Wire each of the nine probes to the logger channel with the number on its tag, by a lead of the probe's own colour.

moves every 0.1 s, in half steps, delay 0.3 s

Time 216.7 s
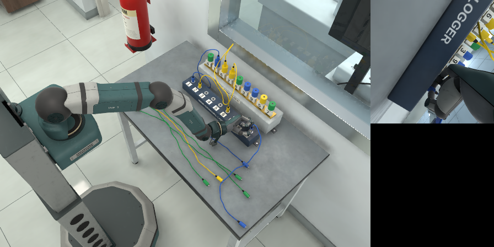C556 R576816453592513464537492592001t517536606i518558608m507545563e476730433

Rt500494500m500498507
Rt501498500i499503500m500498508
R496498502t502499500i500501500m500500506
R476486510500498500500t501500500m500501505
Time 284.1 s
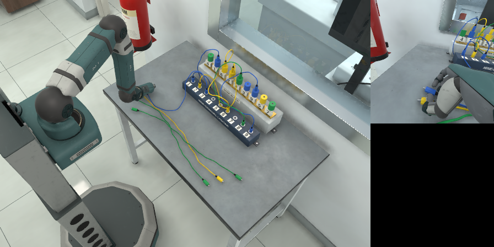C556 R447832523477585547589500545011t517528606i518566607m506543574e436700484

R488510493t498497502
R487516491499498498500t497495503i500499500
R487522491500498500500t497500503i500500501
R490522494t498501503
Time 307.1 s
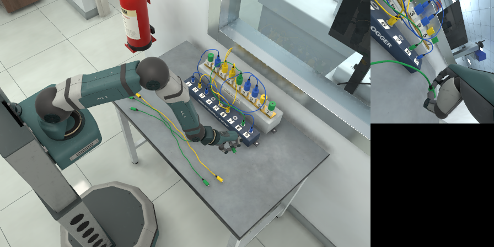C556 R549810425534592480589475538003t518534606i519559607m506545563e476685417

R482470564536514500500
R482472564537514502500
R481474567537512502500
R481476567537512502500t500504498i501495497
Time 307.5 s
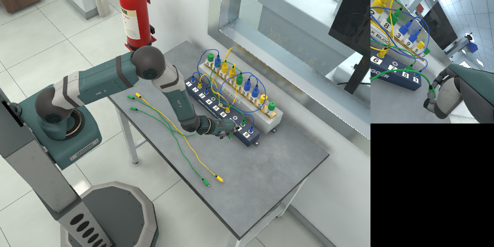C556 R545803439533594501592468520003t518534606i518559608m506545563e473680423

R481478567536512505500t500505498i501494497
R480482570537510507500t500506497i501493496
R480486570537510507500t500503499i501496498
R481490571537510507500
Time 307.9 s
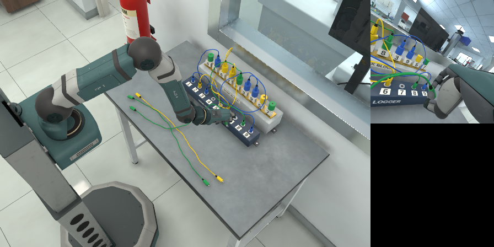C556 R542798451532592521594466505003t518534606i518559608m506545563e470676428

R481492571537508507500t500504498i501495497
R480498574537508508500t500503499i501496498
R479506575537508508500i501495497
R478512578537506511500t500505498i501494497
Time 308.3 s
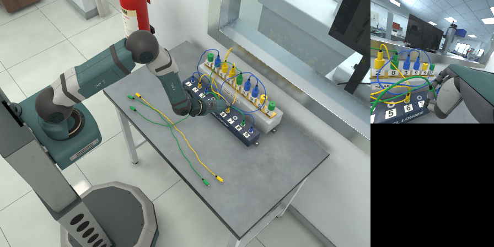C556 R538794468530584545595472488003t518534606i518559608m506545563e468676435

R478516578537506511500i501493496
R478524578536506514500t500503499i500496498
R479532575533504513500i501495497
R483552562528504511500i501496498
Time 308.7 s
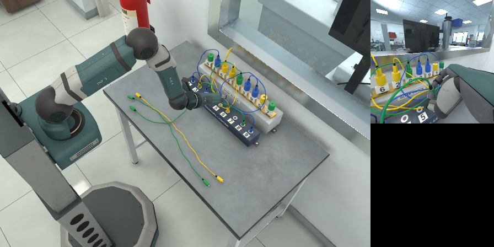C556 R533795485528572564596484476003t517534606i518559608m506545563e467679443

R487570542520502508500i501495497
R493572521511502504500t501505498i501495498
R496562506
R500536500
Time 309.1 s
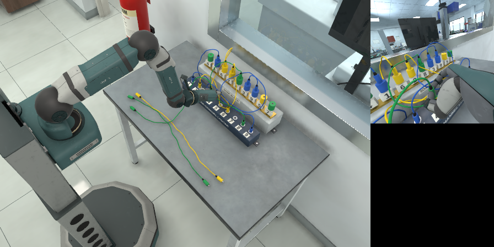C556 R529803499524558578596498471003t517534606i518559608m506545563e466689451

hold
hold
R499500498
hold
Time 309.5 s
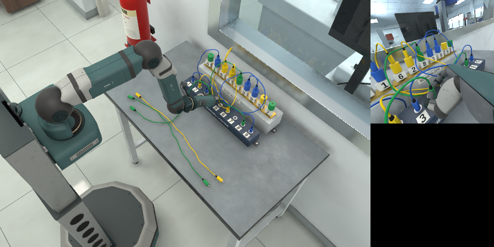C556 R529814501524556579596500471003t518534606i519559608m506545563e468702454

R499504498498500501500t500504499
R501510497495498503500
R506514499493498504500
R513510505
R519502511
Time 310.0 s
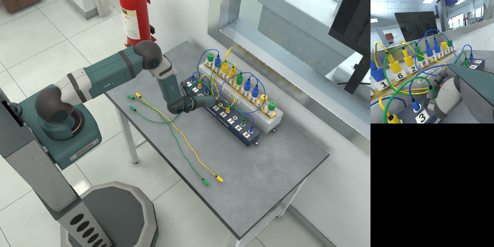C556 R529814501524557579596500471003t518534606i519559608m506545563e468702454

R522500514
R519498511m500500501
R509500505
hold
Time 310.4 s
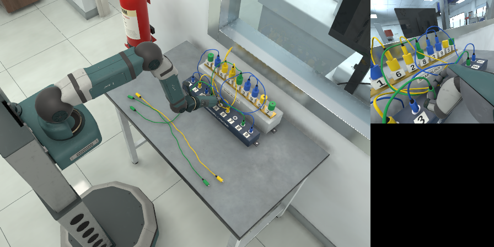C556 R531816502522559577596501472003t518534606i519559608m506545563e468704454

R500500500
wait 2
R500502500499500503500
R500504500500502504500
R501506502
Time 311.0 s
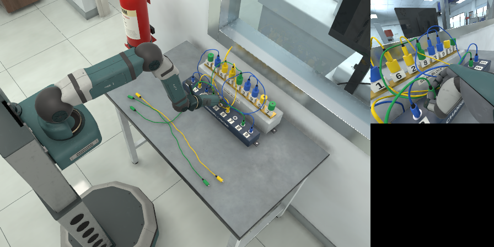C556 R533816503522559577596501472003t518534606i519559608m506545564e468704454

R500508500
R500508500
R500508500
Rt501505498
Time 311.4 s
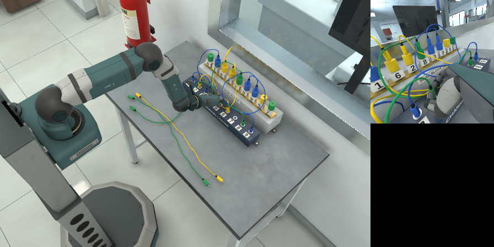C556 R534817503522559577596503471003t518534606i519559608m506545564e468705454

Rt500506497i501494497
Rt500507497i501493497m500500499
Rt500508497i501492496
Rt500509496i501491495
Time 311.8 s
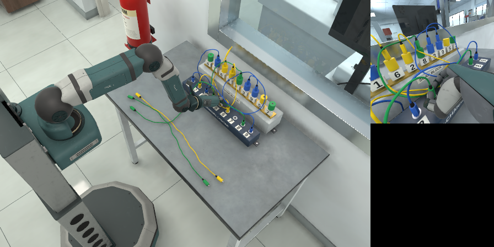C556 R534818503522559577596502471003t518534606i519559608m506545564e468706454

R500506500504502500500t501515493i503486492m500500501
R498508501513504496500t502522487i504480486
R498510501519506493500t502523486i505479485
R498512501522506494500t502523485i505478485m500500499
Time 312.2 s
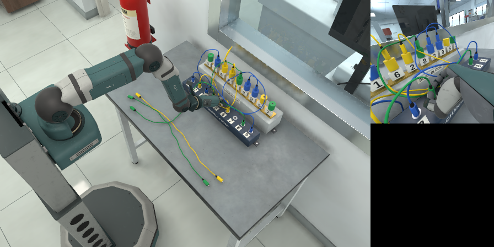C556 R534818503522559577596502471003t518534606i518559608m506545563e468706454

R499516503518506496500
R497520504
R495524503
R493528499
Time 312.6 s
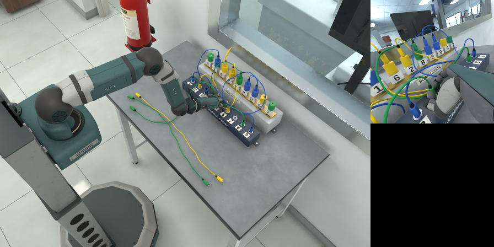C556 R534818503527549583595502468002t518534606i519559608m506545564e469711454

R494526501
R494528501499500503500
R496530500
hold
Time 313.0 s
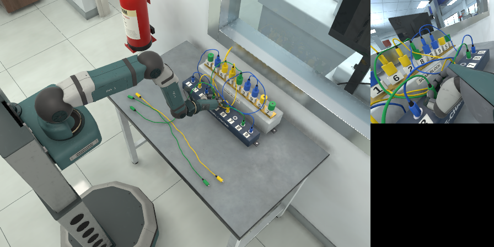C556 R534820504529545585594502467001t520536605i519559608m506545563e469715454

hold
R497510499
R499498498t500521487
R499496498t499515492i503484489m500500503
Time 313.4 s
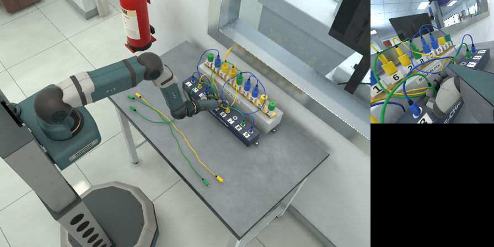C556 R534820504529545585594501467001t521536605i519559608m506545563e468716454

Rt498503499i501496496m500499507
Rt497494501i499506498m500500508
Rt497491502i499507499m500500506
Rt497491502i499507499m500500506
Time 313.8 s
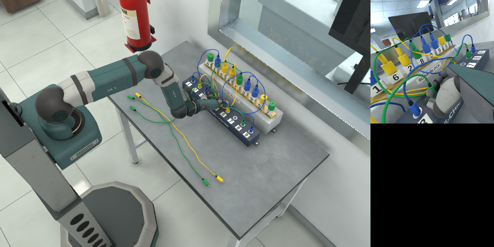C556 R534820504528546584594502467001t521536605i518559609m506544563e469714454

Rt498495500i499505500
Rt500499500
R498496496t500500499i499503500
R494484478500502500500
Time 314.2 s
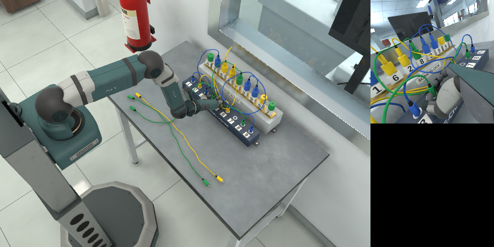C556 R534820503529546584594503467011t518529607i518565607m507544572e469714454

R487466460500504500500
R482442449500506500500i500498500
R478422451497506499500
R463422460488498499500
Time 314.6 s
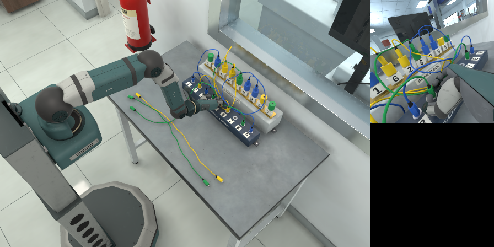C556 R533819502529546584594503466014t517527606i517569607m507544574e469712454

R445436473479492499500
R434458488472484498500
R433480499469480500500
R436494505469478500500
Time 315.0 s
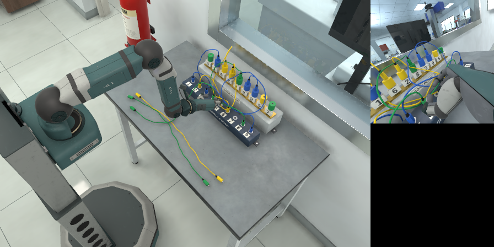C556 R528805491532548582593501463014t517527606i517567607m507544574e469695450

R436498506470478497500
R437500508470476497500
R437502508470476499500
R438504510470476499500
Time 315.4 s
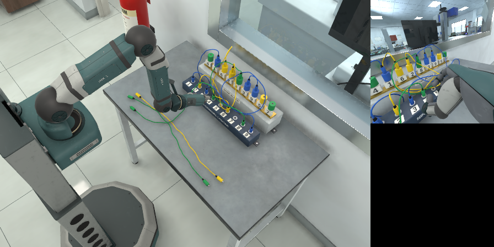C556 R514800489522565573597494476013t517527606i517567607m507544574e464683450

R437504508472474498500
R437508508474474497500
R436510509474472497500
R434514510475472499500
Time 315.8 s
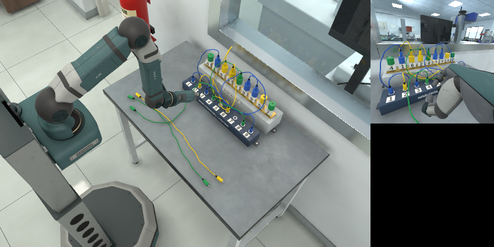C556 R501801490512579560599489495013t517527606i517567607m507544574e460676453

R433516508475472499500
R431520509477470498500
R431524509479468497500
R429528510480468496500
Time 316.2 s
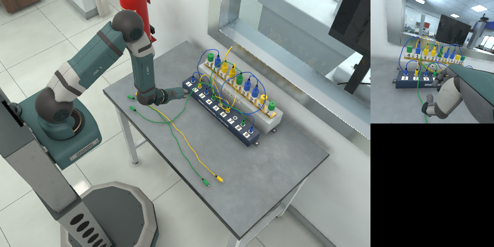C556 R488803491503589546598488517013t517527606i517567607m507544574e455673456

R428532508480468496500
R427534509480468496500
R427538509483468497500
R425542510483468497500
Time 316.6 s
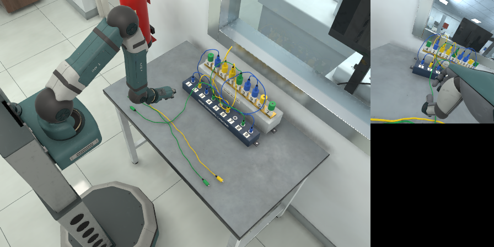C556 R473808491497595531591490540013t517527606i517567607m507544574e451674462

R425546510485466496500
R425546510485466496500
R427546509487466495500
R437540508489470496500
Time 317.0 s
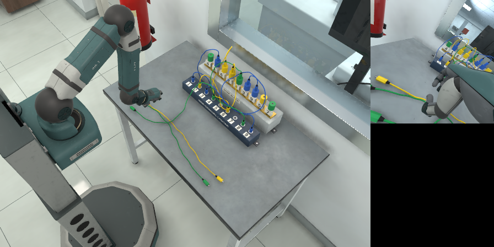C556 R458816492494598517579494561013t517527606i517567607m507544574e446679470

R450530507492476497500
R470516503
R487506502498496501500
hold
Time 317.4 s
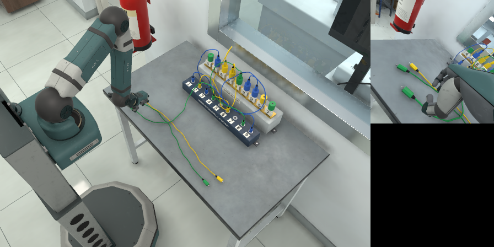C556 R444826493496600505562499579013t517527606i517567607m507544574e440687479

R500500500500500500500
hold
R497500499504506505500
R495500498508514507500
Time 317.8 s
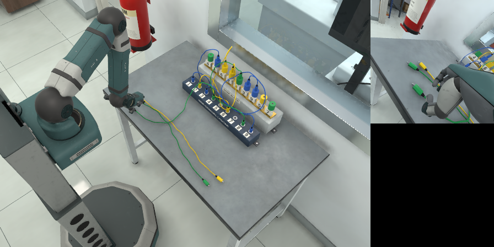C556 R440828494496600503557500582013t517527606i517567607m507544574e437689481

R492500497512520512500
R492500497515524513500
R492500497516524514500
R491500495516524514500
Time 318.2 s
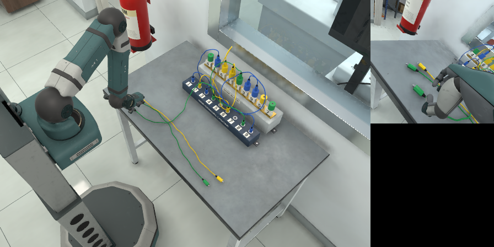C556 R439828494492599507562499578013t517527606i517567607m507544574e437690481

R489500496514524515500
R490500498514524515500
R492502497513520514500
R494502496512516510500
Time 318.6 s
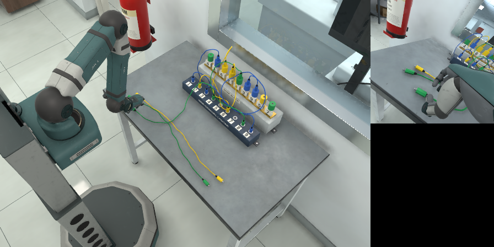C556 R437828494486597519574498567013t517527606i517567607m507544574e438693482

hold
hold
R500500500500500500500
hold
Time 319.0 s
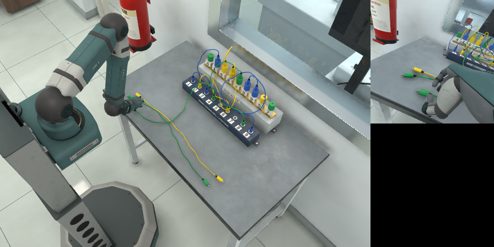C556 R435828494480593531584500555013t517527606i517567607m507544574e438696483

R498502501
R500520509
R503536514500498500500
R502540513
R500532504
R500518500
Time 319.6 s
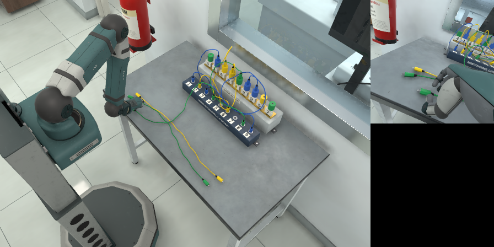C556 R435831495479593531583500555013t517527606i517567607m507544574e437698483

hold
Rt500504501i500496501
hold
Ri500495501
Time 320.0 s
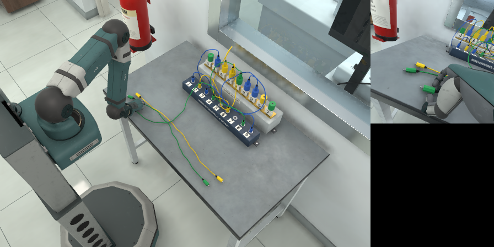C556 R435836496479593531583500556013t517527606i517567607m507544574e437704484

Rt500503500i501495500
hold
Rt500502500
Rt500502499i501496498m500500499
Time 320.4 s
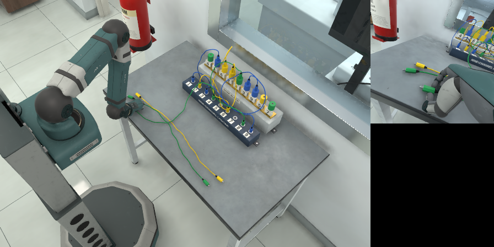C556 R435836496479593531583500556008t518530606i518563608m507544574e437704484

Rt501509496i502490495m500500497
Rt501515492i503485491
Rt501512494i502488494m500500497
Rt500511495i501489496m500500497
